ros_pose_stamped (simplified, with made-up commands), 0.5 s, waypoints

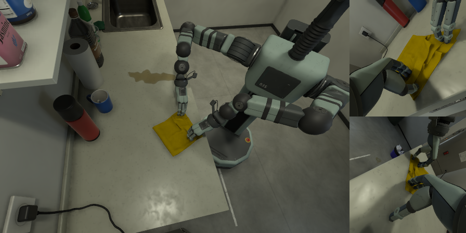R 373 -335 11, 11 -9 -99, 69 72 2, 81, tips 12 -10 103, 18 90 103, 4 92 105, -11 91 103. L 470 -194 16, 9 -6 -99, -82 56 -10, 30, tips 13 -18 104, 17 -61 106, 3 -61 105, -11 -61 102. Camera 822 -136 755, -44 -22 -87, -55 83 7
right_pose: {position: {x: 0.3731, y: -0.3349, z: 0.0111}, orientation: {x: 0.373, y: 0.925, z: -0.019, w: 0.070}}
right_gripper: {position: 0.0806}
right_thumb: {thumb_x: 0.0122, thumb_y: -0.0102, thumb_z: 0.1033}
right_index: {index_x: 0.0177, index_y: 0.0904, index_z: 0.1035}
right_middle: {middle_x: 0.0036, middle_y: 0.0924, middle_z: 0.1046}
right_ring: {ring_x: -0.0108, ring_y: 0.0905, ring_z: 0.1026}
left_pose: {position: {x: 0.4702, y: -0.1943, z: 0.0158}, orientation: {x: -0.467, y: 0.883, z: -0.047, w: 0.024}}
left_gripper: {position: 0.0304}
left_thumb: {thumb_x: 0.0129, thumb_y: -0.0179, thumb_z: 0.1044}
left_index: {index_x: 0.0175, index_y: -0.0609, index_z: 0.1056}
left_middle: {middle_x: 0.0032, middle_y: -0.0609, middle_z: 0.1053}
left_ring: {ring_x: -0.0108, ring_y: -0.0615, ring_z: 0.1019}

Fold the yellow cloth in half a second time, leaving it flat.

right_pose: {position: {x: 0.3673, y: -0.3478, z: 0.0094}, orientation: {x: 0.374, y: 0.925, z: -0.023, w: 0.067}}
right_thumb: {thumb_x: 0.0123, thumb_y: -0.0103, thumb_z: 0.1036}
right_index: {index_x: 0.0175, index_y: 0.0837, index_z: 0.1050}
right_middle: {middle_x: 0.0034, middle_y: 0.0863, middle_z: 0.1058}
left_pose: {position: {x: 0.4703, y: -0.1941, z: 0.0140}, orientation: {x: -0.466, y: 0.883, z: -0.046, w: 0.025}}
left_gripper: {position: 0.0305}
left_thumb: {thumb_x: 0.0126, thumb_y: -0.0178, thumb_z: 0.1045}
left_middle: {middle_x: 0.0032, middle_y: -0.0610, middle_z: 0.1052}
